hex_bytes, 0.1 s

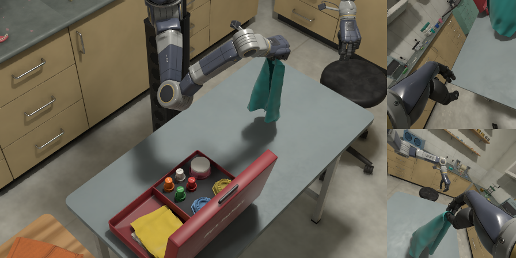R 276 1177 1388, 15 95 28, 83 -28 49, 0, tips 17 43 122, 24 58 125, 7 55 124, -10 43 56, -22 42 51. L 592 1380 1643, 1 99 -14, -5 14 99, 30, tips 15 -24 124, 24 -69 126, 7 -69 126, -10 -40 66, -21 -39 60. Base. Camera 2353, 0 74 67, 100 0 0

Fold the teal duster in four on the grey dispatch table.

83A79878E7EE8217F4FFF800800800800800800800800800800800800800800800800800800800800800B03800800800800800800800800800800800800800800800800800800
